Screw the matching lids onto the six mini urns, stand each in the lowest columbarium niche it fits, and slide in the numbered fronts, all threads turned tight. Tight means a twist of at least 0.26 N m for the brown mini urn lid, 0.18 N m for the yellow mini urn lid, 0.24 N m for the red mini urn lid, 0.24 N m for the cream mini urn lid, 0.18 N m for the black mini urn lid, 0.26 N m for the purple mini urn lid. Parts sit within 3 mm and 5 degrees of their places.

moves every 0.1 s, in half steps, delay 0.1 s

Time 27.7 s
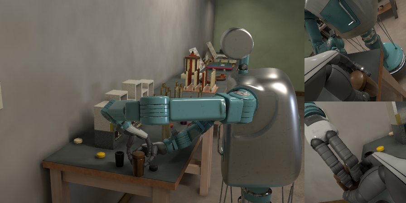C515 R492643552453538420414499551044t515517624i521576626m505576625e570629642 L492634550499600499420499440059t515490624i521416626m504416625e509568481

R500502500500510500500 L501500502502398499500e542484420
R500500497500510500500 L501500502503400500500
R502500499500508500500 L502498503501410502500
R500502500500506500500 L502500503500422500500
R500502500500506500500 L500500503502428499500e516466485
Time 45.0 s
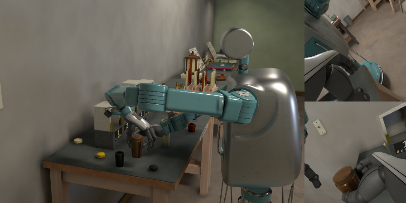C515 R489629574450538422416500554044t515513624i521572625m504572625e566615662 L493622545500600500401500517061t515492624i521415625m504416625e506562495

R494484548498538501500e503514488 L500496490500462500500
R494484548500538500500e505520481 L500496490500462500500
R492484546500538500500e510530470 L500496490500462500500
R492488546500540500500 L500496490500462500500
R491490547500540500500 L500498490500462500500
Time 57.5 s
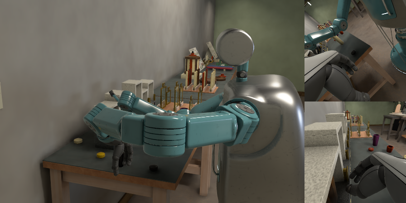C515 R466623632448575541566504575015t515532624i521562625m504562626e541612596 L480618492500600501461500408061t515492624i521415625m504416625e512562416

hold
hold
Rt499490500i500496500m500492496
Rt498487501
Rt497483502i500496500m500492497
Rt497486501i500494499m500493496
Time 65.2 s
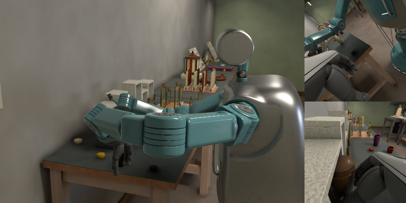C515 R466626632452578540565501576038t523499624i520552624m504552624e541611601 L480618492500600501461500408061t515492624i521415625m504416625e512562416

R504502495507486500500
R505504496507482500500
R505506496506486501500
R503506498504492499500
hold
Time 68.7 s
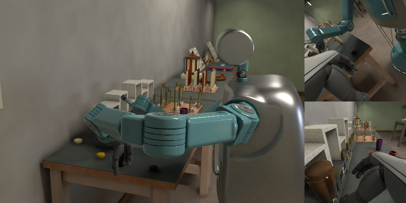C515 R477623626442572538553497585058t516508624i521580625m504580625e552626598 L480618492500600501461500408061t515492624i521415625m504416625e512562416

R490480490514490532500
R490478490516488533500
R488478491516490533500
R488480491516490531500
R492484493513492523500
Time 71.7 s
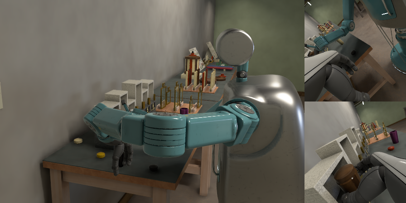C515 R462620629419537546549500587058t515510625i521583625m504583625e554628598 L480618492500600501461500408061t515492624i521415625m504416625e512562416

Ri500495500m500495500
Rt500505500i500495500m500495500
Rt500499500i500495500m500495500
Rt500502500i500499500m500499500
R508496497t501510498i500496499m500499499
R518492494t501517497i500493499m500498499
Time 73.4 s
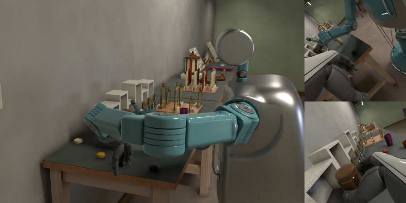C515 R473618625419537546549500587044t515517624i521576625m504577625e561633599 L480619492500600501461501408061t515492624i521416625m504416625e512562416

R507508487500494500500 L509516538504484505500t500499500
R514512479500488500500 L515526562506476508500
R520516470500484500500 L518532579507470510500
R525522463500480500500 L521532590509466511500e476480534
R527524459499478498500 L521526590509464511500e471474545
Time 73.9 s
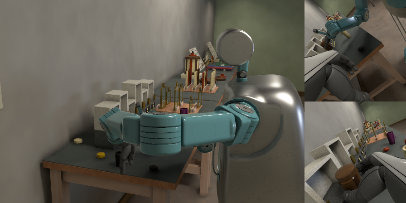C515 R477622619415537536539500592044t515517624i521576625m504577625e569637600 L483625509492600504483503402059t515491624i521416625m504416625e508561420

R528524458499478498500 L520520585509466508500e469482549
R527524459500478500500e547518512 L518516582510468507500e466504548
R526524458500478500500 L519512584512468506500e465534552
R527524457500476500500 L520508588511466504500e462550562
R529528455499476498500 L516504593510462503500
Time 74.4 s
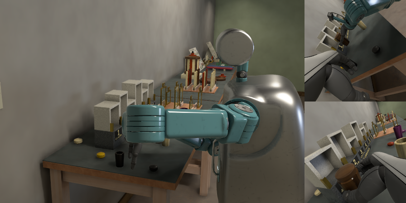C515 R484628607409538517519500598044t515517624i521576625m504577625e581642603 L488629531484598508512510401059t515491624i521416625m504416625e499564434

R527526457499476498500 L514496597511460501500
R529526455499476498500 L515492599510460500500
R528526454500476500500 L514486600508460497500e474522613
R529526453500476500500 L514482600505462494500e482506622
R529526455500476500500 L514478597503462490500e494498623
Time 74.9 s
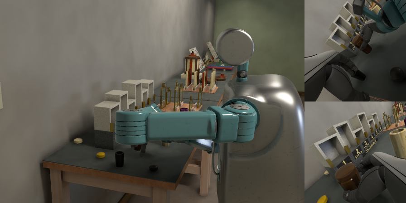C515 R492635594408539497497500600044t515517624i521576625m504577625e594644605 L492627558484598509546516413059t515491624i521416625m504416625e491571462

R525524461499478498500 L515472595499464488500e505490622
R522522466499480498500 L513468593496466485500e516484619
R516524475500486500500 L513466586494468482500
R509524486500492500500 L511470577492472483500
R504520495500496500500 L508488557495480486500
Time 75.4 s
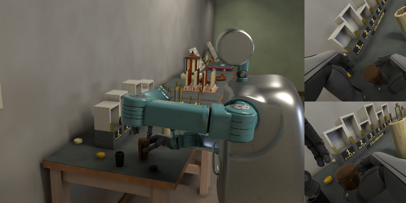C515 R497642586410539483482501598044t515517624i521576625m504577625e602643608 L495619581496600501572504430059t515491624i521416625m504416625e495568492

R502514499 L507512535497488492500
L501528514
L500530503500498500500
L500520500
hold
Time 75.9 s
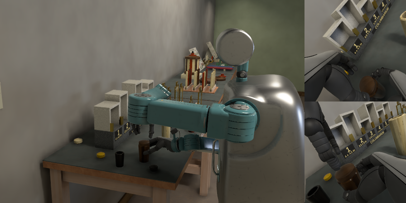C515 R497643585410539483482501598044t515517624i521576625m504577625e603643608 L496624585500600500576500435059t515491624i521416625m504416625e497571498

hold
hold
R500502500 L500510500
Re496498505 L503522500
L504532502500502500500
R500502500 L504538502e501516502
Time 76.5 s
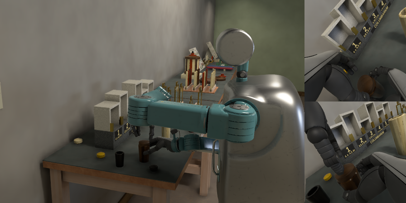C515 R497643585410539483482501598044t515517624i522576625m504577625e602643609 L496627586500600500576500434059t515491624i521416625m504416625e497573498

L503534500e501512502
L500526500
L500514500
hold
hold
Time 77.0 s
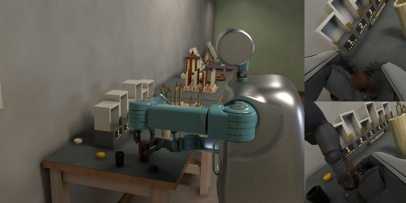C515 R497643585410539483482501598044t515517624i522576625m504577625e602643609 L497634586500600500575500434059t515491624i521416625m504416625e497576498

hold
Rt502524495i499485497m501491497 Lt500495500i500505500m500505500
Rt503529493i498482496m501490497 L500500500500502500500
Ri498481496m500489497 Lt500495500i500505500m500505500
Rt502530492i499481496 L500500500500502500500t500496500i500505500m500505500
L500500500500504500500t500496500i500505500m500505500
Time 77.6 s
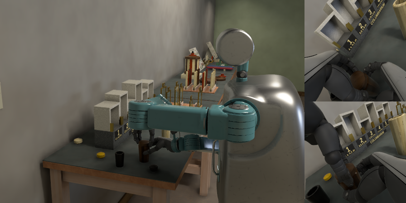C515 R497643585410539483482501598043t516517624i521575625m504576625e602643609 L497634586500600500574500433048t515485624i521422625m504422625e497576498

L500502500500506500500t500496500i501500500m500499500
L500502500500516500500t499500500i500499500m500498500
L502502499502526499500t500494499i500505499m500503499
L499500498502526499500m500505499
L499500498500522500500t500493499i500507499
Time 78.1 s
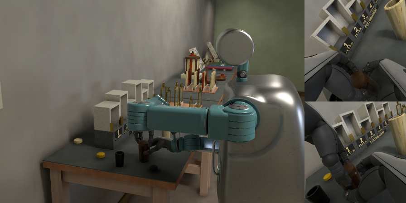C515 R497643585410539483482501598043t516517624i521575625m504576625e602643609 L497634586500600501563501422044t516482624i521424625m504423625e496576495

L500500500499524498500t500492499i500507499m500505499
L500500500499530498500t499491499i500508500
L500500500500532500500t499490498i500508499
L502500499500530500500t498489498m501505499
L499500498500526500500t498488498i499508498e496494488
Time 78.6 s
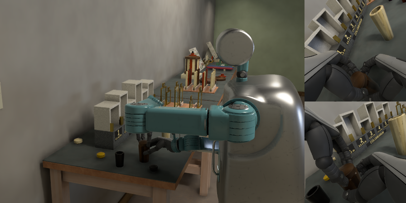C515 R497643585410539483482501598043t516517624i521575625m504576625e602643609 L497634586500600500541500409042t518482624i521425625m504424625e494577491

L499500498500522500500t497487498i499509498
hold
L499502498500504500500t496485497i500511498m500507499
Lt496484497i500512498
Lt496482496i500513498m501508499
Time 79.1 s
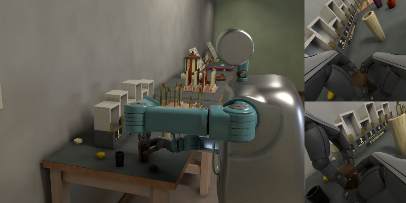C515 R497643585410539483482501598043t517517625i521575625m504575624e602643609 L497633586500600501532501405040t518481624i521427625m504425625e494576490

hold
Rt500530492 L498504497499504498500t496480495
L498504497497514500500t496479495i499513497m501509498
L498504497497524500500
L499504498499534498500t496477494i499515497
L499504498500536500500
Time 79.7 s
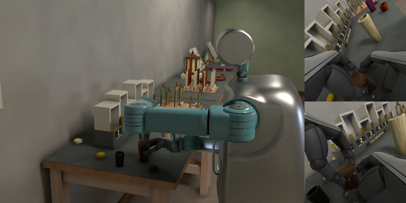C515 R497643585410539483482501598043t516517625i521575625m504575624e602643609 L498633586500600500517500401039t518480624i521428625m504424625e494577490

L496502498500530500500t496475493m501511497
L495504496498520501500
Lt496474493i499513496m500512497
Rt499530492m501492498 L496504498
hold
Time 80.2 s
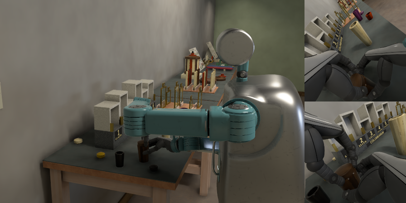C515 R497643585410539483482501598043t517517625i521575625m504575624e602643609 L498633585500600500501500400036t518479624i521430625m504424625e494578489

hold
Rt498526494i499484497m500493499 Lt497487497i500507498m501507498
Rt497524495i499486498m500494499 L494504499499498498500t500501500i500500501m501500500
Rt497522495i500487498m500495499 L493504498499494498500i500499500m500499500
Rt498520496i500488498 L492504499498488501500t499501500i500499500m500498500
R502502499500510500500t498519496 L493504498498476501500t498501500i500498500m500498500
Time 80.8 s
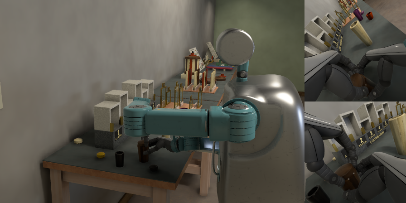C515 R497643585410539483482501598043t515517625i521575626m505576625e602643609 L497633585501600500504500400040t520481624i522429625m504423625e494578489

R503502498502520499500i499489498 L494504499500464500500t498502500i499498500m500497500e500484503
R502502496502526499500t499518497 L497504500500456500500t497509500i499491500m500493500
R500502497500526500500 L498502501500452500500t496511500i499488500m500492500
R500502497500526500500t500517497m500495499 L500502500500442500500i499488500m500496500
R499502496500526500500i500490498 L500500500498432501500t498503500i500495500
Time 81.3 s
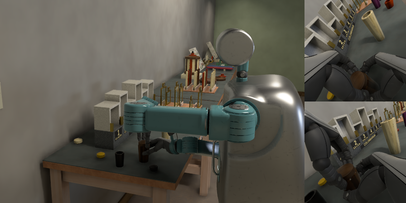C515 R497643585408539500500501600044t514517625i521575626m505576625e598646597 L496634585501600500539500408060t516491624i521416625m504415625e494575491

R499500496500528500500e470504455 L501498502500428500500i500501500
R498500497500528500500 L500498503500426500500t500499500
R498500497500526500500 L500500503500424500500e526524553
R498502497500526500500 L501500502500424500500e531546554
R498502497500526500500 L500502500500426500500
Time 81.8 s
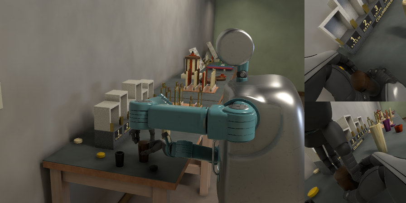C515 R497643585411539522524501597044t514517624i522576625m505576625e591647585 L496634585501600500588500452062t515492624i521415625m504415625e500580503

R498500497500526500500 L500502500498428501500
R498500497499526498500e462490474 L500502500498438501500
R498500497499524498500e457488487 L500500500498452501500e529496538
R498500497500514500500 L497500500500474500500
hold
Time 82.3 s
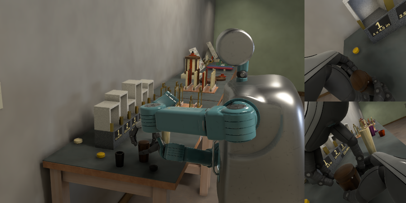C515 R497643585417540540544501590044t514517624i522576625m505576625e583645579 L496634585500600500600500502061t515492624i521415625m504415625e507582514

R500502500 L500500500500498500500
Rt501517497i499490498
hold
Rt502525494i499485497m500492498 L500500500500502500500t500494500i500505500m500505500
Rt503532491i499480495m500490497 L497500500
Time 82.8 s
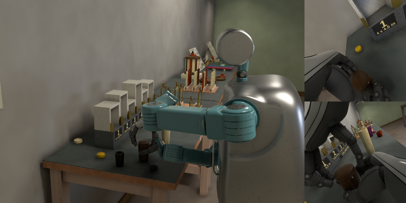C515 R497643585418539541546501589043t515517624i521576625m505576625e582645579 L496634585500600500600500506059t515491624i521416625m504416626e508582515

Rm500489497 L497500500500502500500i500505500m500505500
Rt503533491i499479495m500488497 L498500501500502500500t500496500i500505500m500505500
L500500500500504500500t500496500i500505500m500505500
Lt500496500i500505500m500506500
L500502500500502500500t500496500i500499500m500505500
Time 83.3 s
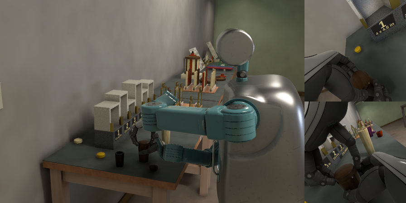C515 R497643585418539541546501589043t515518624i521575625m505576625e583645579 L496634585500600500600500504045t515484624i521423626m504424626e507582514

L501502502500504500500i500503500m500502500
L501502502500510500500t500494499i500505499m500501499
L500502500500520500500
L500502500500524500500m501502499
L500500500500524500500t499494500
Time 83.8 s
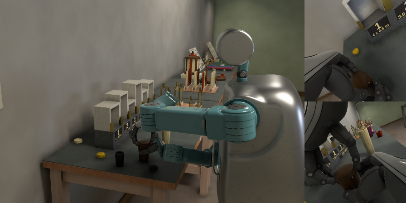C515 R497643585418539542546501589043t515518625i521575625m505576625e583645579 L496634585500600500600500492044t516483624i521424625m504425625e505582511

L500500500500526500500t499493500i500505500
R500500500500500500500 L502502499500532500500t499491499i500507500m500504500
L502502499500536500500t499489498i500508499e481492472
L500502500499538498500t498488498i500510498m500505499
R498500501500500500500 L500502500500534497500
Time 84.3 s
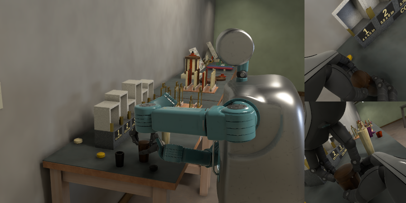C515 R497643585418539542546501589043t515518625i521575625m505575625e582645579 L496634585500600500593500464042t518482624i521424625m503425626e501580505

L500502500502528499500t496486497i500510498m501506498
L502502499500520500500
Lt497484497i500512498
hold
Lt497483497i500514498m501506499
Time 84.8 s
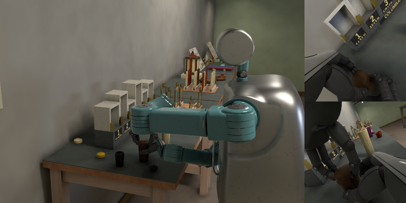C515 R497643585419539543547501588042t516518625i521575625m504575625e582645578 L496634585500600500587500451041t517481624i521424625m504426625e499580502

Lt497482496
Rt503534490i500478495 Lt496481496i500515498m501507499
Rt503535489 L501502502499508498500t496480495i500516497
L501502502499518498500
R499500498i499477494 L502502499502526499500t497478495i500517497m501508498
L503502500502532499500t497477494i500518496
L503502500499536498500
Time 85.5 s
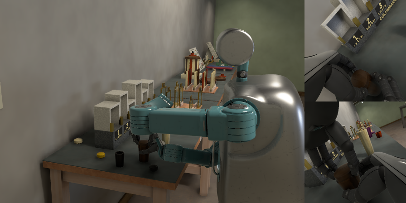C515 R498644585419540543547501588042t517518625i521575625m504575625e582645578 L496633585500600500582500443041t517481624i521424626m504426625e498580499

L503502500499536498500t496475493i500520495m501509497e489494479
L503502500500530497500
L503504500502524499500t495473493i500521495
Rt500535489 Lt494472492i500522495
L504502499499508498500t494471492m501509498
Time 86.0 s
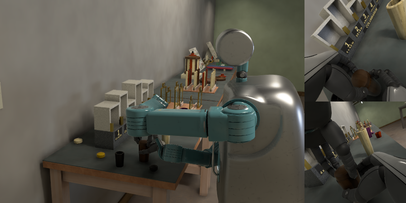C515 R498644585419540543547501588042t517518625i520576625m504575625e582645578 L496633585499600501564501423040t518481624i521424625m503428625e495580494

Lt495470491i499523494
Lt495469490
R497500500
Rt499537488i500476494m500488497 L503502500500506497500t496467490i500525494m502511497
L503502500502512499500t496467489i500526493
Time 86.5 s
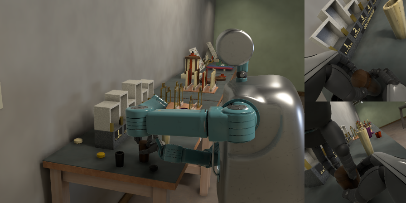C515 R498644585419540543547501588042t517518625i520575625m504575625e582645578 L496633585500600500563500422040t517481624i520424625m503427625e495580494

L503502500500522500500t496466489
L503502500499528498500
L503502500499530498500
L503502500500526497500
L500502500502518499500
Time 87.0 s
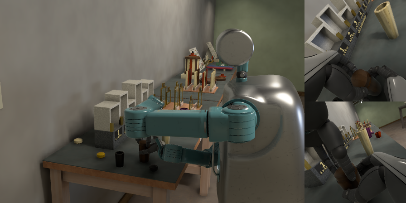C515 R497644585419540543547501588041t516518625i521574625m504575625e582645578 L496633585500600500547500412040t517481624i520424625m504427625e494580491

L500502503500510500500t495465488
hold
L498502501
hold
Rt499533490i499479495 Lt497473493i500519496m500508498
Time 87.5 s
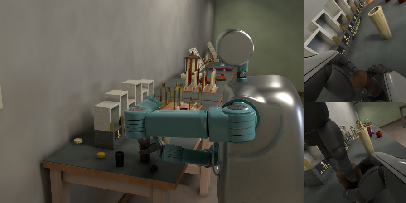C515 R497644585419540543547501588040t516519624i521574625m504575625e582645578 L497633585500600500543500409040t516482624i520425625m504428625e494580490

Rt498528492i500482496m501489498 Lt498490498i500506499m500503499
Rt498525494i500484497m501491498 Lt500501500i500499500m500499500
Rt498522495i500486497 L497502500500500500500t500501500i500499500m500498500
Rt498520495i499487497m500491497 L497500500t499501500i500498500m500497500
Rt499519496i499488498m500492498 L498486501t499500500i500497500m500497500
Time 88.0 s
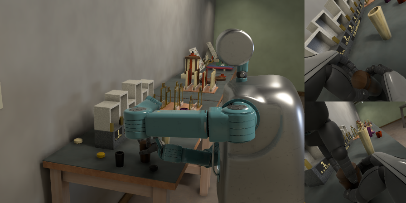C515 R497643585418539542546501589041t514519624i522574625m505576625e582645578 L497634585500600500542500409045t516485624i520423625m504426625e494580490

Rt499518496i500489498 L497470500500502500500t499504500i500494500m500494500e499478498
Rt499517496m500493498 L496452495500504500500t499508499i500491500m500490500e496466491
R500500500i500490498 L494444482500506500500t499507500i501494500
R500494500t500515497i499491498e492498509 L485458454500512500500t500503500i501498500
R498484504t500516497i499490498e487496515 L474478427500518500500
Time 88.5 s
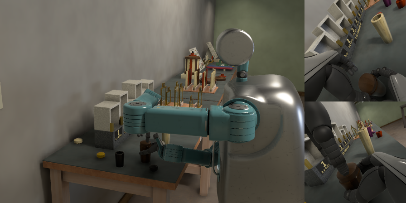C515 R497643585418540542546501589041t513519624i522574625m505576625e582645579 L496624582500600500539500408062t515493624i521415625m504416625e493574485

R493474513500498500500t501517497i499491498e485496519 L467492407499524498500t500498500
R485470527t502517497e486496518 L466494400499528498500
R477466543500496500500t502516497e489496519 L465496398499528498500
R469464554500494500500 L464496397500528500500
R466462561500492500500 L464496397500528500500
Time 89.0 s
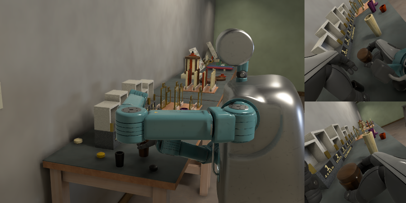C515 R494637590418540540544501590041t513519624i521574625m504576625e579644583 L488621560500600500520500402061t515492624i521415625m504415625e491574463

R466460564500492500500 L464496397499528498500
R466462564500492500500t503516497 L464496397499528498500
R465462562500492500500 L464498397498528501500
R465462562502492499500 L463498395498528501500e526502432
R466462564500492500500 L464496397499528498500e525500443
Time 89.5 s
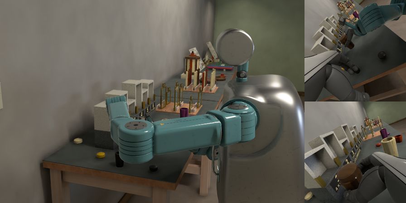C515 R484627606415540534538501593041t514518624i521574625m504576625e574641592 L479620532500600501494501400061t515491624i521415625m504415625e496577440

R464462565500492500500 L462494398499528498500e524500452
R463464561499492498500e476476544 L465496398498528501500
R461474550500494500500e474470545 L465496401498526501500
R462484539500496500500e476470541 L469496410498524501500
R468494524e481478525 L476498433499520498500
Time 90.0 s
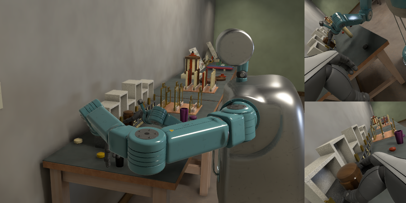C515 R474618621413541528531501595041t514518624i521574625m504576625e567635604 L470619505500600501470500405061t515491624i521415625m504415625e503577427

R479500511e487488510 L484500457499512498500
L493500480498506501500
L498500494498502501500
R500500500
Rt503517497
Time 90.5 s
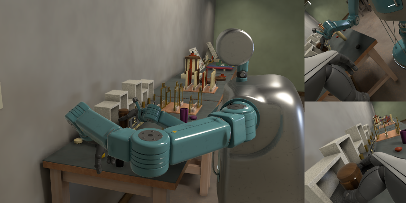C515 R469618625413541527530501595041t514518624i521574625m504576625e564632607 L466619495500600500460500408061t515491624i521415625m504415625e504577425

hold
R496500501
R486502505
R477504510498500501500
R470506513498502504500
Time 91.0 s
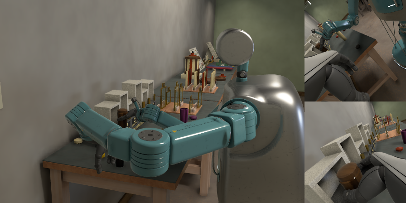C515 R467618626413541527530501595041t516518624i521574625m504575625e564632607 L466619495500600500461500408061t515491624i521415625m504415625e504577425

R467504513
R469504512
R476504508
R488508504
hold
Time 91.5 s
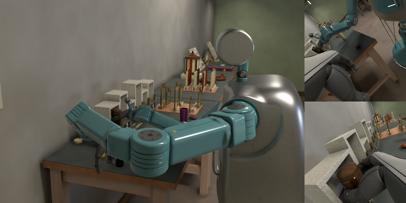C515 R460620628413540528531502595041t516518624i521574625m504575625e559629605 L466619495500600500460500408061t515491624i521415625m504415625e504577425

R500504500
hold
hold
Rt500513498i500493499m500496499
R500500500500498500500t500504500i500498500m500498500
Rt500499500i500501500m500501500
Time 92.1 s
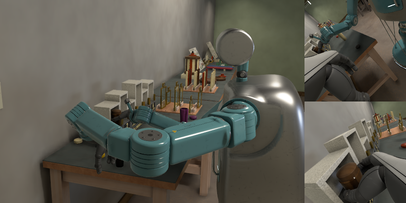C515 R460620628413540528531502595042t516518624i521574625m504575625e559629605 L466619495500600500461500408061t515491624i521415625m504415625e504577425

Rt500499500i500501500m500501500
Rt500499500i500502500m500502500
Rt500498500i500503500m500503500
Rt500495500i500506500m500507500
R501500502t500494500m500509500
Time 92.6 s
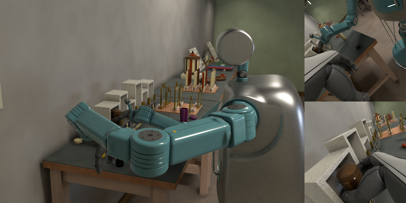C515 R460620628412540527530502595047t515515625i521577625m504576625e559629605 L466619495500600500461500408061t515491624i521415625m504415625e504577425

R510500500t500497500i500504500m500510500
R522500496500502500500m500510500e512506509
R538500491m499510501e522510519
R549502485m500503501e531514517
R543500484m500497500
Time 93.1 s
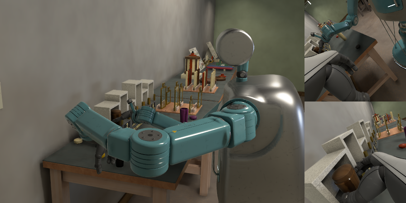C515 R465620627413540528531502595059t515511625i521582625m504588625e564631608 L466619495500600500460500408061t515491624i521415625m504415625e504577425

R531500488m500495500 L500500500
R518500494
R506500498m500498500
hold
hold
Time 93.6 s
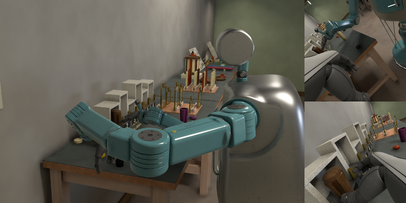C515 R471620625413540528531502595056t515511625i521582625m504583625e567633608 L466619495500600500461500408061t515491624i521415625m504415625e504577425

hold
R498506501t500502500i500497500m500497500
R496512501t500508500i500492500m500492500
R494518502503500500500t500512500i500488500m500488500
R494520502t500511500i500488500m500488500
R494520502503500500500t500511500i500488500m500488500
